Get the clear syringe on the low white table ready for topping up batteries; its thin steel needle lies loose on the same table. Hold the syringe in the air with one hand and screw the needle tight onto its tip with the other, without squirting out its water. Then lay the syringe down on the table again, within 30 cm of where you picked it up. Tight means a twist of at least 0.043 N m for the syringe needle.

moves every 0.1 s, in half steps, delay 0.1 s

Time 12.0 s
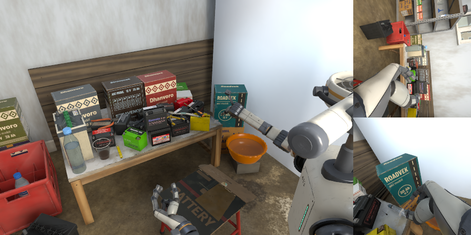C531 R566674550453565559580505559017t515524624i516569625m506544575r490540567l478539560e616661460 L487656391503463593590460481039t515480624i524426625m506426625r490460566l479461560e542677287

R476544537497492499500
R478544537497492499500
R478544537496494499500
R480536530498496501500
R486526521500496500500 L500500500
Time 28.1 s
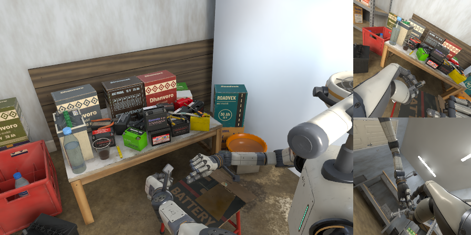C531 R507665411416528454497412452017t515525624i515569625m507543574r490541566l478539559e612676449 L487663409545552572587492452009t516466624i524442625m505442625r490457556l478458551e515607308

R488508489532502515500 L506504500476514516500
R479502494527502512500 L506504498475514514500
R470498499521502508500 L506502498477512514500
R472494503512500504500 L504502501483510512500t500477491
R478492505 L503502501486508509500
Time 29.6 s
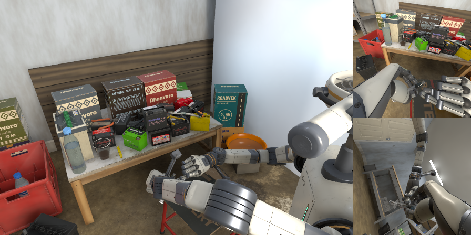C531 R497664410410529468499424435012t515527623i515565625m507543574r490540565l478539559e604674451 L489665407543577548580491441009t515466624i524442625m505441625r490457556l478458551e522594322

R480490502488514496500m500500501
R480492504493508498500r500500502
R487496504
R493498504
Lt500478492
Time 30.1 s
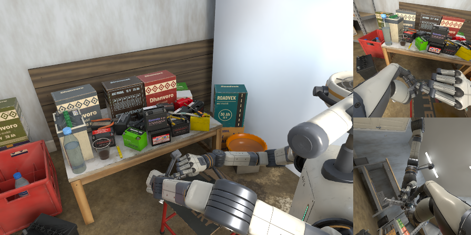C531 R492662411408529474491420441014t515526625i515567625m507543574r490540566l479539560e603676449 L488665407543577548580491441009t515466624i524442625m505441625r490457556l478458551e522594322

hold
hold
Rt500507500i500496501
hold
Ri500495500
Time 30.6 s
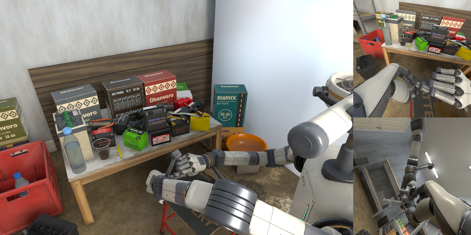C531 R492662411408529474491420441011t515529625i515566626m507543574r490540566l479539560e602676449 L488665407543577548580491441010t515467624i524443625m505442625r490457556l478458551e522594322

Rt500506500i501492500
Rt500500499
Ri501493500
Rt500507498i500494498l500500499
Rt501516496i502488495m500500498r500500498l500500498
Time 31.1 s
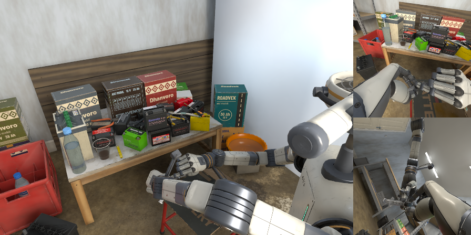C531 R492661411408529474492420441005t515531624i516559627m507543574r490540566l479539560e603676449 L488665407543577548580491441009t515467624i524443625m505442625r490457556l478458551e522594322

Rt502523493i503482492m500500497r500500497l500500497
Rt503523492i504480491m500500497r500500497
Rm500500497r500500497l501500497
Rm500500497r500500497
Rt502521493m500500497r500500497l501501498 Lt501476490i498509496m500513493
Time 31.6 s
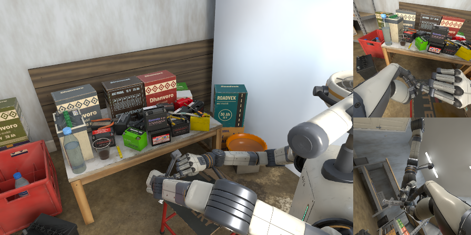C531 R492662411408529474491420441002t516534624i519559626m507543570r490540562l479539556e602676449 L489665407543577548580491441010t514467624i524444625m505442625r490457556l478458551e522594322

Rm500500497r500500497l500500498
hold
Rm500500497r500501497l500500498 Lt501486496i499505499m500507497
Lt500499500i500501500m500501500
Rt503520492m500500497l500501498 Lt500502500i500498500m500498500
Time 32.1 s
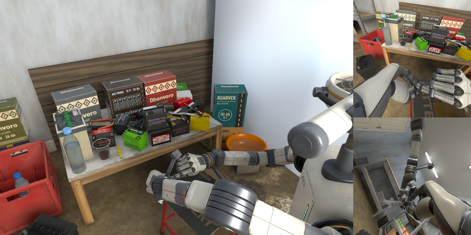C531 R492662411408529474491420441002t516535624i519559626m507543566r490540558l479540553e602676449 L488665407543577548581492441010t514468624i523444625m506442625r490457556l478458551e522594322

Lt500503500i500496500m499496500
Ri500479491m500501498r500501499l500501499 Lt501508499i501489500m500490500r500501502l500501501
Lt501511499i500486500m500488500r500502504l500502504
Lt501507500i500489500m501491500r500501503l501502506
Ri504480492m500501500r499501499l500501499 Lr500501506l500500504
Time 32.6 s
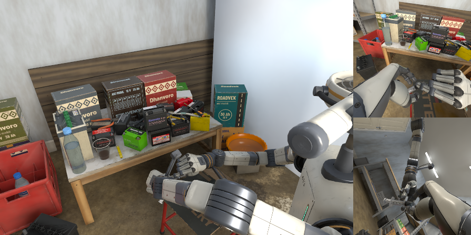C531 R492662411408529474491420441002t515534624i516559625m507544563r490542557l478541551e603676449 L489665407543577548580492441032t514478624i524431625m505430625r490459558l478460553e522594322

Ll501500502
Lr500500504l500500502
Lr500500502
Lr500500502l500500502
Rt505520493i501479491r500501500
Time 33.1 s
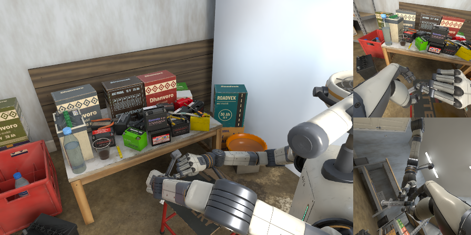C531 R492662411408529474491420441003t515534624i519559626m507545563r490542556l478542551e602676449 L488665407543577548580491441036t514479624i524428625m506428625r490459564l478460558e522594322

hold
Lr500501501l501500501
R503506503t506520493i495478490
R507516508t508519493
R514526517498500501500t510519493 Ll500501501
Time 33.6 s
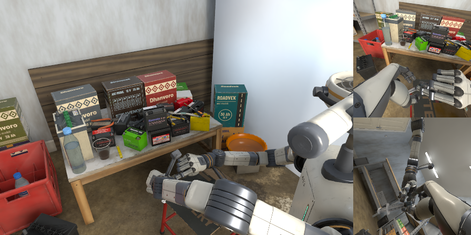C531 R493662412408529474491420441002t513535624i520558626m507545563r490543556l478542551e603676449 L489665407543577548580491441036t514479624i524428625m506428625r490460566l479460559e522594322

R523532526496502501500t509521492i502480492e529520478
R530532534492506501500e541524470
R540528546484514501500t499518494i503484494e553526462
R545520553476520504500t496518493i502481492e557526456
R545512553472522505500t496519493i503480491
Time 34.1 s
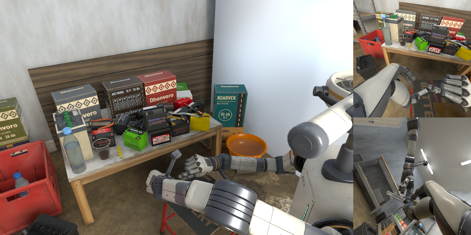C531 R501670421406525478488414450002t523535624i516559626m507545563r490543556l478542551e612681442 L488665407543577548580491441036t514479624i524428625m506428625r490460566l478461560e522594322

R543508553472522505500t496519493i504480492
R543506553472524505500
R543504553472524505500
R542502551472524505500
R540504552470522506500
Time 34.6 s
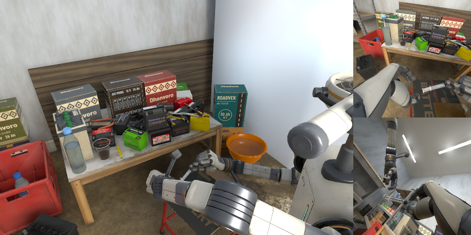C531 R513672436402517494485404476002t519536624i518560626m507545563r490543556l478542551e625686429 L488665407543577548580491441036t514479624i524428625m506428625r490460566l478461560e522594322

R540504552470522506500
R540504550472522505500
R541504550472524505500t499515495i501480492
R542504551472524505500t499513496i501482493
R540504552472524505500t498512496i501484494
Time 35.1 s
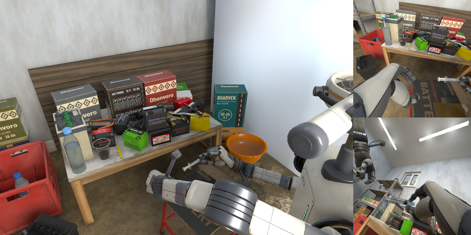C531 R524673451401513510487401506002t518535624i516560626m507545563r490543556l478542551e632688416 L488665407543577548580491441036t514479624i524428625m506428625r490460566l478461560e522594322

R540502552472524503500t498510497i502486495m500500499
R542502551472522505500t498508497i502488496
R542502551470522506500t499508498
R541504554470524506500i502489497
R540502552472524505500
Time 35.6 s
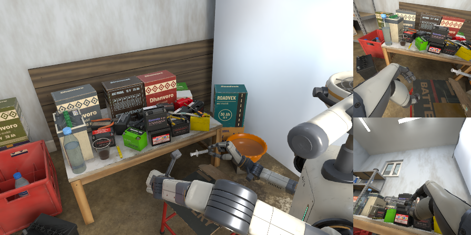C531 R536674466405514527496406535004t516533625i516559626m507545562r490543556l478542551e634688405 L488665407543577548580491441036t514479624i524428625m506428625r490460566l478461560e522594322

R540502552472524505500t500511497
R540502552472524503500m500500501
R540502552472524503500t501512497i502489496
R540502552472524505500
R541502554472524505500
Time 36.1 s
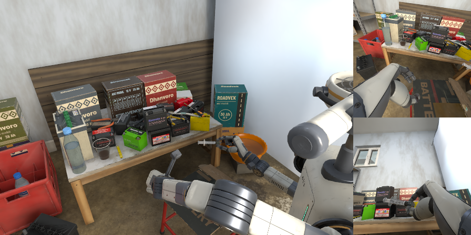C531 R547675481412520543510419558004t516533625i516559626m507545563r490543556l478542551e631689398 L489665407543577548580491441036t514479624i524428625m506428625r490460566l478461560e522594322

R540500552474524504500t501512496i501488495
R540502552472524505500
R540500552472522505500t501513496i501487496
R540502552472522503500t501514495i502486495
R538500553472524503500t501515495i502485495e463510514
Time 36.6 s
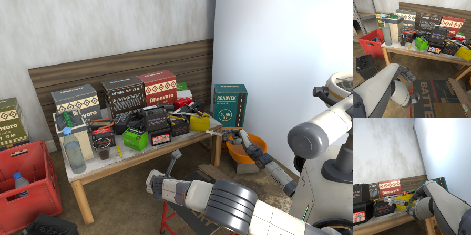C531 R559675495421529554526437573004t516534625i516559626m507545563r490543556l478542551e624692395 L489665407543577548580491441036t514479624i524428625m506428625r490460566l478461560e522594322

R541500556472526505500e470508525
R541500556474524504500t502516495i503484494e476506535
R541502554472524503500t502514496i503485495e471506541
R541500554472524503500t501512497i502487496e466504545
R541500554472524505500t501511497i501489496e466502551
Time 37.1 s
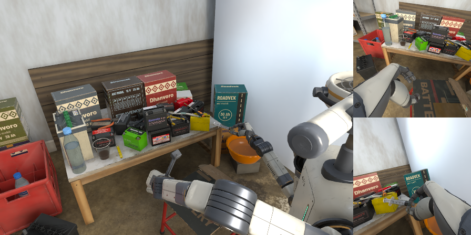C531 R570676510432542560545459579003t516534625i516559626m507545563r490543556l478542551e617694403 L489665407543577548580492441036t514479624i524428625m506428625r490460566l478461560e522594322

R541500554472524505500
R541500554472524503500
R540500556472524503500
R538502559472524503500
R529506564472524503500t501512496i502488496
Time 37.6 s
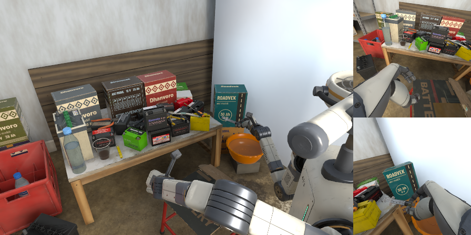C531 R582677526443555561564482575004t515533625i516559625m507545563r490543556l478542551e608693419 L488665407543577548580491441036t514479624i524428625m506428625r490460566l478461560e522594322

R516512575472522503500e466464583
R493518580478518503500t501514495i502486495e465458579
R464526581486514502500t501515495i502485494e459456566
R443532576494508500500t501517495i503483494
R435532565t502519494i504481493
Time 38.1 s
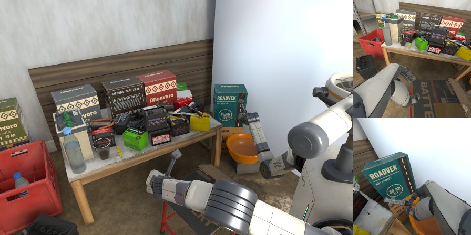C531 R580683546451565557575499566003t515534624i516559625m507545563r490543556l478542551e598683440 L488665407543577548580492441036t514479624i524428625m506428625r490460566l478461560e522594322

R448524547t502521493i504479492
R471512522
R489502506
Rt505520493i499479491
hold
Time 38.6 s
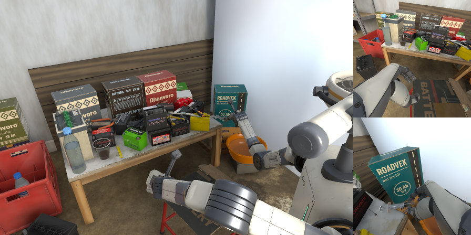C531 R571687554451566557576499565002t512535624i521558626m507545563r490543556l478542551e591676447 L488665407543577548580491441036t514479624i524428625m506428625r490460566l478461560e522594322

R492502507t508520493
R474510523
R463514533
R466512530t509520493
R471506526
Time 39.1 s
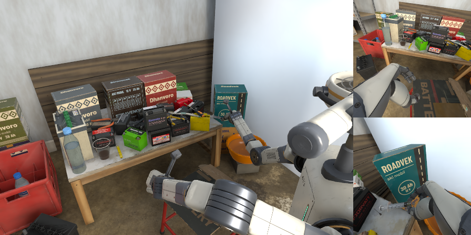C531 R566689559451566557575499566002t513535624i521558626m507545563r490543556l478542551e589672450 L489665407543577548580491441036t514479624i524428625m506428625r490460566l478461560e522594322

R473506526
R475506521
R482504516
R489502512
hold
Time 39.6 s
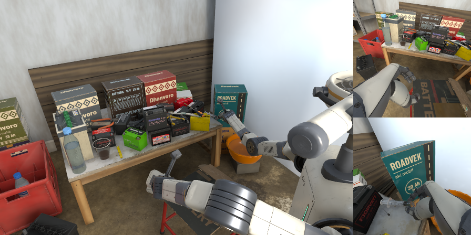C531 R560690565451566557575499566003t517534625i521558626m507545563r490543556l478542551e585663455 L489665407543577548580491441036t514479624i524428625m506428625r490460566l478461560e522594322

R498500501
hold
hold
R497502499500498500500
R497506499500496500500
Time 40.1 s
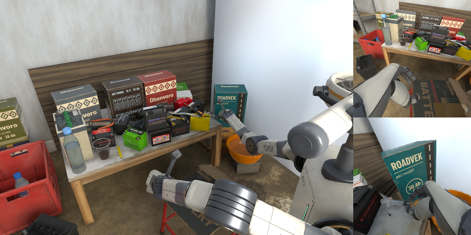C531 R559690565451566557575499566003t518534625i521558626m507545563r490543556l478542551e584662456 L488665407543577548580491441036t514479624i524428625m506428625r490460566l478461560e522594322

R497508497500494500500t505521492
R497510497500492500500
R495510497500492500500
R496510499500492500500
R496508499498494501500
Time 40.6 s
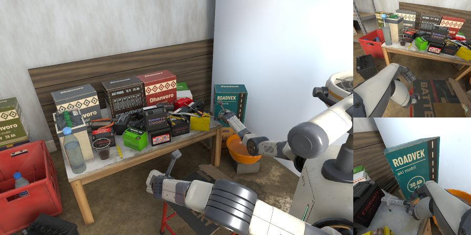C531 R558693565447566554571499570003t520534625i521558626m507545563r490543556l478542551e585663456 L488665407543577548580491441036t514479624i524428625m506428625r490460566l478461560e522594322

R497506499498496501500
Rt501515495i498485494
Rt498510497i497490496m500500499
hold
Rt497510497i500491497
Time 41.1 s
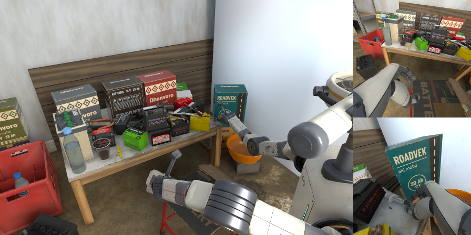C531 R557694564446566552569499572003t520534625i516559626m507545563r490543556l478542551e586663456 L489665407543577548580491441036t514479624i524428625m506428625r490460566l478461560e522594322

hold
hold
hold
hold
hold
R497500499500508500500t499507498i501491497
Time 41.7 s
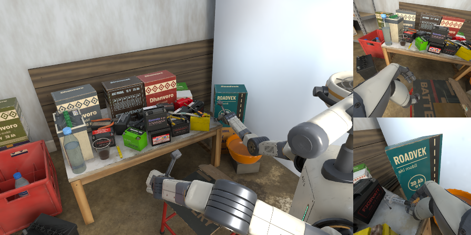C531 R557694564446566552569499572003t518534625i516560626m507545562r490543556l478542551e586663456 L488665407543577548580491441036t514479624i524428625m506428625r490460566l478461560e522594322

R497500497500516500500t500503499i501497499
R497500499502514499500t500499500i500501500
R500500500t500497500i499503500
Rt500496500i499504500
hold
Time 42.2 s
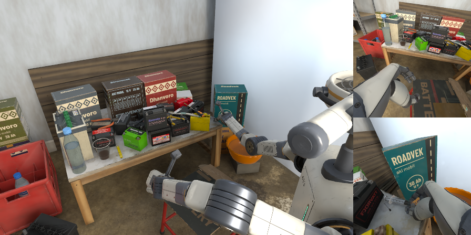C531 R557694564451566557575499566006t518532625i515561626m507545562r490543556l478542551e584663456 L489665407543577548580491441036t514479624i524428625m506428625r490460566l478461560e522594322

Rt499498500m500499503r500499502l500499502
Rt498500500m500499504r500497504l500499503
Rt498500500m499499508r500498506l501498506
R500502500m500499505r500499504l501499503
R500504500
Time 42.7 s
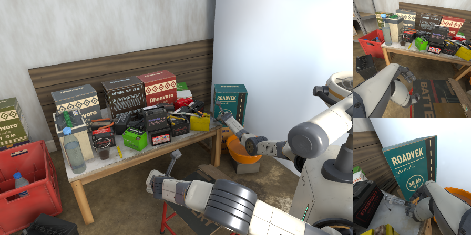C531 R557693564451566557575499566010t517530625i515565626m507544566r490540560l478540554e584663456 L489665407543577548580491441036t514479624i524428625m506428625r490460566l478461560e522594322

R500500500t498500500m500500502r500500502l500500502
hold
Rm499500502r500500502
Ri500499499m500500502r500500502l501500501
Rm500500502
Rt498500500l501500501
Rt498504499i500497500m500500502r500500501l500499502
R498500501t499505500i501496501
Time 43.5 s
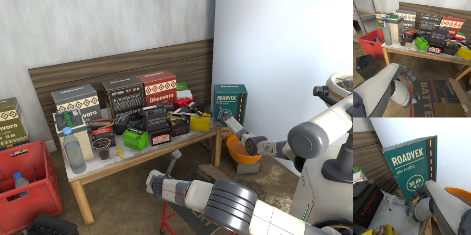C531 R557693564451566557575499566009t516530625i515564625m507543572r490541565l479540558e584663456 L489665407543577548580491441036t514479624i524428625m506428625r490460566l478461560e522594322

R497500503t499505500i500496500
R497498503t500504500i501494500
Rt500503499i501495499
Rt500505498i501493498m500500498r500500498l501501498
Rt500504498i500495498m500500497r500500497
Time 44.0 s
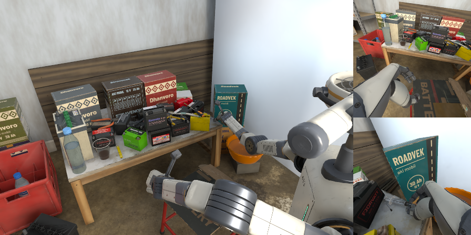C531 R556693565451566557575499566004t515533625i516561626m507543574r490540566l478539560e583662456 L489665407543577548580491441036t514479624i524428625m506428625r490460566l478461560e522594322

Ri500496498m500500497l501500497
Rm500500497r500500497l500500498
Rt501505499l500500498
hold
hold
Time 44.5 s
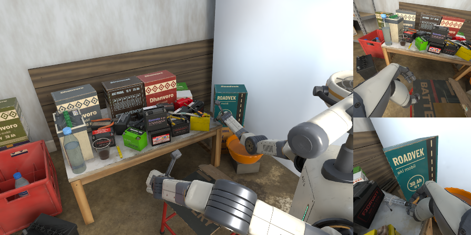C531 R556693565451566557575499566004t515533624i516560625m507543570r490540562l479539556e583662456 L488665407543577548580491441036t514479624i524428625m506428625r490460566l478461560e522594322

Rm500501499r500501499l500501499
hold
hold
R500500500502496499500
R500500500503494497500
R500500500504490494500
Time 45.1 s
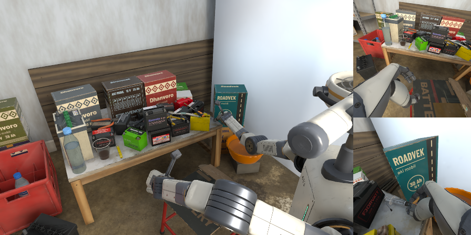C531 R556693565450565557574498567004t515533624i516560625m507544569r490541561l478540555e584662456 L489665407543577548580491441036t514479624i524428625m506428625r490460566l478461560e522594322

R500498500506488494500
R502498499506488494500
R500498500506488494500
R500498500506486494500
R500498500506486494500
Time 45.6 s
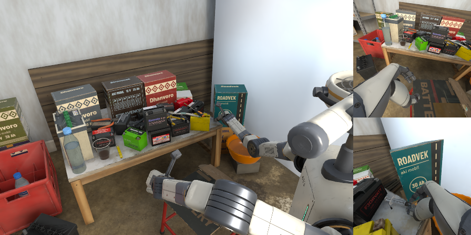C531 R556693565448565555567491574004t515533624i516560625m507544569r490541561l478540555e586665455 L488665407543577548580491441036t514479624i524428625m506428625r490460566l478461560e522594322

R502498499505490496500
R502500499503492497500
hold
hold
hold
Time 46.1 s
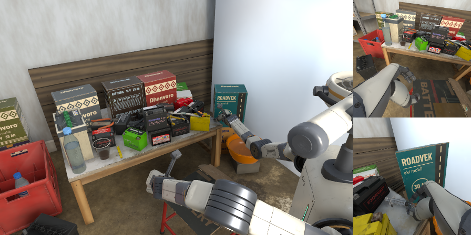C531 R557693564446565553560485579004t515533624i516560625m507544569r490541561l478540555e589667455 L488665407543577548580491441036t514479624i524428625m506428625r490460566l478461560e522594322

R497500499
R497500497
R497500497
R499502496
R501500496
R503500495
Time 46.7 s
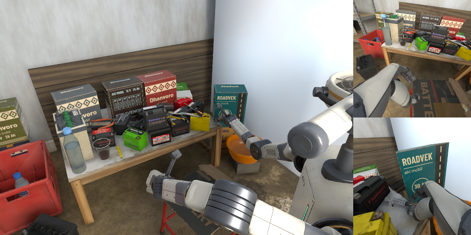C531 R556693564446565553560485579004t515533624i516560625m507544569r490541561l478540555e589667454 L488665407543577548580491441036t514479624i524428625m506428625r490460566l478461560e522594322

R503500497
R503500497
R503500497
R505500496
R505500496
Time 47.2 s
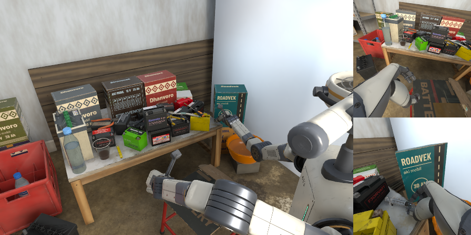C531 R557693563446565553560485579004t515533624i516560625m507544569r490541561l478540555e590669453 L489665407543577548580491441036t514479624i524428625m506428625r490460566l478461560e522594322

R505498496
R505500496
R504502494
R504500494
R503500497
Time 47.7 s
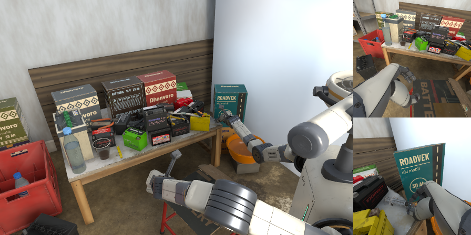C531 R558693561446565553560485579004t515533624i516560625m507544569r490541561l478540555e591671452 L488665407543577548580491441036t514479624i524428625m506428625r490460566l478461560e522594322

R502500499
hold
hold
R501500497
R503500497
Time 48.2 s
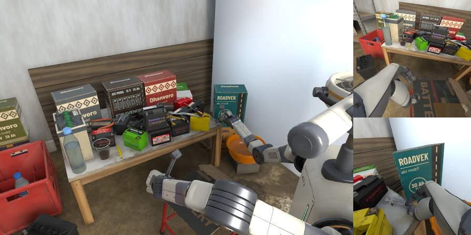C531 R559693561446565553560485579004t515533624i516560625m507544569r490541561l478540555e592671451 L488665407543577548580491441036t514479624i524428625m506428625r490460566l478461560e522594322

R505500496
R506498494
R508500493
R510502492
R511500490
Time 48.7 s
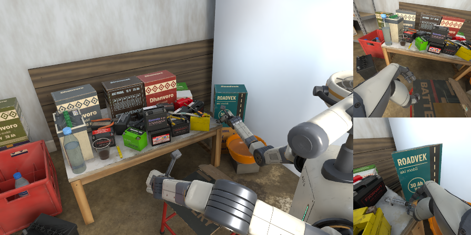C531 R560693560446565553560485579004t515533624i516560625m507544569r490541561l478540555e593673450 L488665407543577548580491441036t514479624i524428625m506428625r490460566l478461560e522594322

R511500488
R511500490
R511500490
R511500490
R511500490
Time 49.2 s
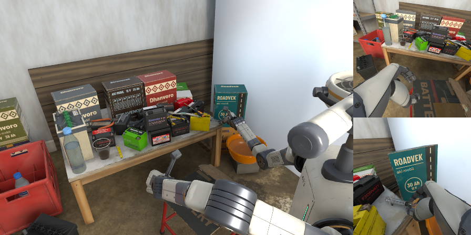C531 R564693557446565553560485579004t515533624i516560625m507544569r490541561l478540555e596676448 L488665407543577548580491441036t514479624i524428625m506428625r490460566l478461560e522594322

R513500489
R511500490
R510500491
R508500491
R506500494
